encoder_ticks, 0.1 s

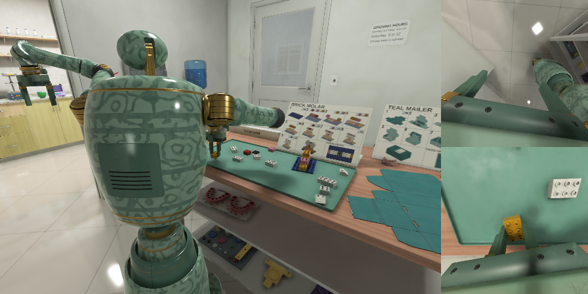R joints 80 52 -81 135 -144 114 68, 365 -191 47, 0 0 -100, -42 -91 0, 30. L joints 124 12 63 99 13 136 8, 252 580 335, 0 0 -100, 0 -100 0, 110. Torso joints 245. Base. Camera -642 -295 453, 94 7 -34, 7 -100 -2
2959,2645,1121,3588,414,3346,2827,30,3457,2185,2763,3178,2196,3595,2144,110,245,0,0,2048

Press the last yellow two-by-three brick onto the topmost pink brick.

2973,2726,1144,3616,456,3342,2778,20,3457,2185,2763,3179,2196,3595,2143,110,245,0,0,2048
